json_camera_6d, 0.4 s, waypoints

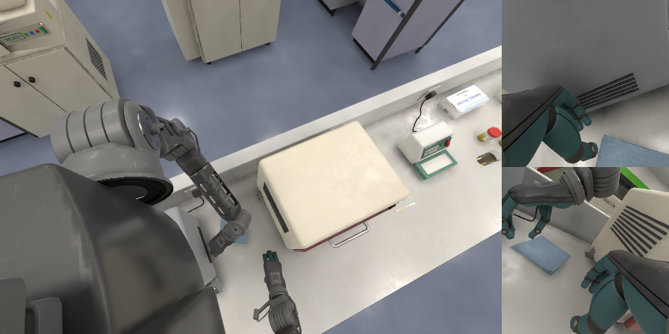R 63 395 855, -8 18 98, -7 -98 17, 47, tips 15 16 124, 21 78 126, 4 78 125, -12 79 122. L -129 319 907, 0 37 93, 75 -62 25, 28, tips 15 -26 124, 21 -68 126, 4 -68 125, -12 -68 122. Base. Camera 1024, 0 -36 -93
{"right": {"position": [0.063, 0.395, 0.855], "rotation": [-0.994, 0.054, -0.091, -0.069, -0.982, 0.175], "gripper": 0.047, "thumb": [0.015, 0.016, 0.124], "index": [0.021, 0.078, 0.126], "middle": [0.004, 0.078, 0.125], "ring": [-0.012, 0.079, 0.122]}, "left": {"position": [-0.129, 0.319, 0.907], "rotation": [-0.664, -0.696, 0.274, 0.748, -0.617, 0.246], "gripper": 0.028, "thumb": [0.015, -0.026, 0.124], "index": [0.021, -0.068, 0.126], "middle": [0.004, -0.068, 0.125], "ring": [-0.012, -0.068, 0.122]}, "base": [0.000, 0.000, 0.000]}

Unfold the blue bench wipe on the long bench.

{"right": {"position": [0.063, 0.395, 0.855], "rotation": [-0.994, 0.054, -0.091, -0.069, -0.982, 0.174], "gripper": 0.047, "thumb": [0.015, 0.015, 0.124], "index": [0.021, 0.077, 0.126], "middle": [0.004, 0.078, 0.125], "ring": [-0.012, 0.079, 0.122]}, "left": {"position": [-0.120, 0.368, 0.934], "rotation": [-0.664, -0.695, 0.275, 0.748, -0.617, 0.245], "gripper": 0.028, "thumb": [0.015, -0.025, 0.124], "index": [0.021, -0.068, 0.126], "middle": [0.004, -0.068, 0.125], "ring": [-0.012, -0.068, 0.122]}, "base": [0.000, 0.000, 0.000]}
